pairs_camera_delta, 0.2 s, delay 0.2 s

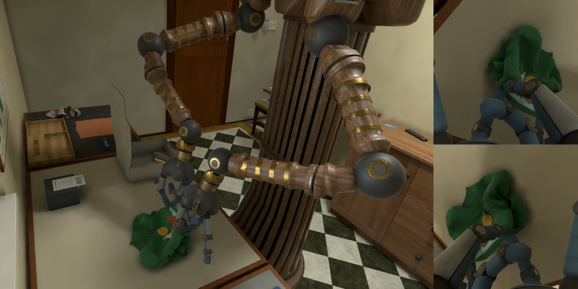R -177 218 1090, -29 93 20, 79 11 61, 0, tips 0 -7 177, 146 0 157, -1 13 179, 26 0 113. L -102 283 982, -41 83 38, -79 -11 -61, 0, tips 0 7 177, 146 0 157, 0 -13 179, 26 0 113. Base. Camera 1568, 9 -88 -47

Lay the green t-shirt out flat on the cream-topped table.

R: position x=+22 y=+20 z=+28 rotation rx=+0.5 ry=+0.0 rz=+0.1 grip=-1 thumb thumb_x=+0 thumb_y=+4 thumb_z=-3 index index_x=-1 index_y=+0 index_z=+1 middle middle_x=+1 middle_y=-9 middle_z=-5 ring ring_x=+0 ring_y=+0 ring_z=-1 | L: position x=+22 y=+19 z=+27 rotation rx=-0.3 ry=+0.0 rz=-0.1 grip=-1 thumb thumb_x=+0 thumb_y=-6 thumb_z=-3 index index_x=+0 index_y=+0 index_z=+0 middle middle_x=+0 middle_y=+10 middle_z=-5 ring ring_x=+0 ring_y=+0 ring_z=-1 | base forward=+0 left=+0 turn_left=+0.0
